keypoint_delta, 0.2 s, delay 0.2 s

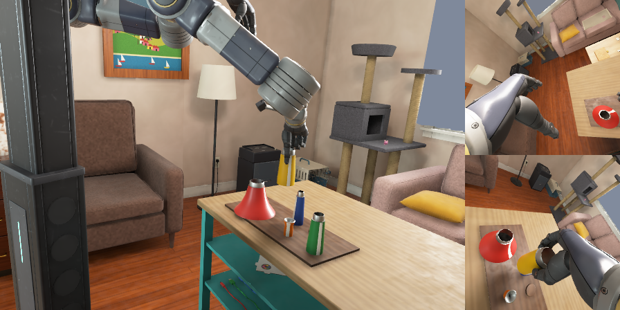R 194 274 1069, 0 100 -1, 24 1 97, 42, tips 15 18 124, 24 75 125, 6 75 125, -10 42 56, -22 42 51. L 33 -108 1246, 0 100 0, -60 0 -80, 96, tips 15 12 123, 21 -106 124, 4 -106 125, -13 -107 122, -28 -104 102. Camera 1272, 1 25 97, 100 -6 0

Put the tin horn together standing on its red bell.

R451496546527499515470499485t503535489i498482496m499482494r500500500l500500500 L500500500500500500500500500
